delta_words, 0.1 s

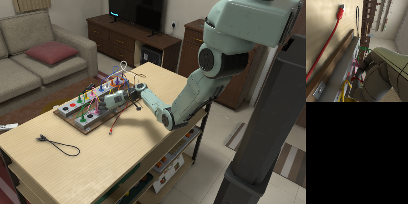R -220 861 1147, -67 52 53, -65 -8 -75, 0, tips 23 42 130, 25 66 132, 8 53 77, -14 51 68. Base. Camera 931, 5 58 81, 100 -9 0

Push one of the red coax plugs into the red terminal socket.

R up 3 away 1 tipaway 1 tipleft 1 open 1t499504498i501495497m500500502r500499502 B500500500
